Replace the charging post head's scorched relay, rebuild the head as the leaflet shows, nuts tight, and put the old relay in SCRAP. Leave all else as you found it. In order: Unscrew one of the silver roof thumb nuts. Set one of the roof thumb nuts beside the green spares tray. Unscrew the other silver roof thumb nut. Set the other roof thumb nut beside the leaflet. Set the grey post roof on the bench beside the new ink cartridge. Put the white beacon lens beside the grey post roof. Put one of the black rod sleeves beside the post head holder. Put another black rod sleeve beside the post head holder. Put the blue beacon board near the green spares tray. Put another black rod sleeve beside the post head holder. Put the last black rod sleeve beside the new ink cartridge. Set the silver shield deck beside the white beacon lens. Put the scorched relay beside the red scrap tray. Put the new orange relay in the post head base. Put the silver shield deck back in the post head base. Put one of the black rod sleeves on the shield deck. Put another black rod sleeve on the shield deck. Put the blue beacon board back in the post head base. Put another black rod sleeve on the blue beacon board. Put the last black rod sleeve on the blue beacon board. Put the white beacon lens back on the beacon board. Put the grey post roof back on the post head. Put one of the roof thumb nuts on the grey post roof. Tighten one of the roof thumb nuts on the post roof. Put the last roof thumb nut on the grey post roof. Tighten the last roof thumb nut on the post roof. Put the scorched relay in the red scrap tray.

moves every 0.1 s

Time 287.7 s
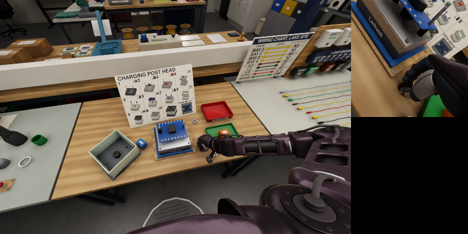C551 R535656321500600500446500584014t513524605i520550606m506552606r491536547l482535543e601575285 E487552

R500496500t500487500i500516499m500513500r500498505l500500503
R499483500t500492500i500511500m500509500r500499504l500499503
R497469500t500497500i500504500r501498504l501498505
R491459501t500501500r500500504l501498503
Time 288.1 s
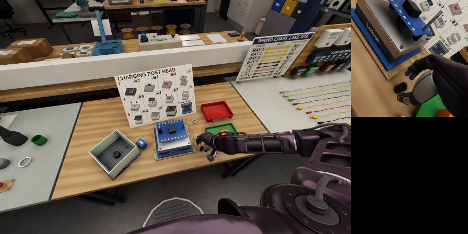C551 R535652321500600500446500584037t512514604i520564605m506564605r491534551l481534546e603572284 E487552

R482454503
R472456505r500501503l500500501
R464461507r500500502l500500502
R460465508e477497531
